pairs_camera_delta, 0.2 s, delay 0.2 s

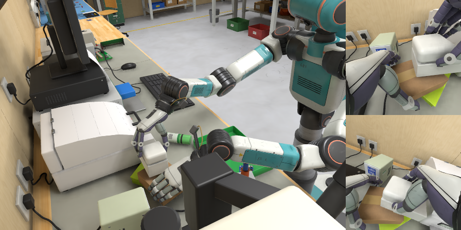R -69 117 845, 9 98 16, -93 14 -34, 69, tips 15 5 123, 21 91 122, 4 86 123, -13 86 120, -27 85 106. L -14 210 832, -27 51 81, 79 -36 49, 93, tips 15 23 116, 21 -116 111, 4 -118 115, -12 -119 111, -28 -113 89. Camera 1567, -9 -83 -55

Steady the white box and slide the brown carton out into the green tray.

R: position x=+0 y=-1 z=+0 grip=-15 thumb thumb_x=+1 thumb_y=+22 thumb_z=-2 index index_x=+0 index_y=-11 index_z=+1 middle middle_x=+0 middle_y=-3 middle_z=+0 ring ring_x=+0 ring_y=-3 ring_z=+0 little little_x=+0 little_y=+0 little_z=+0 | L: position x=-18 y=-2 z=+27 rotation rx=+0.7 ry=+0.9 rz=-0.6 thumb thumb_x=+0 thumb_y=+1 thumb_z=-1 index index_x=+0 index_y=-1 index_z=+0 middle middle_x=+0 middle_y=+0 middle_z=+0 ring ring_x=+0 ring_y=+0 ring_z=+0 little little_x=+0 little_y=+0 little_z=+0
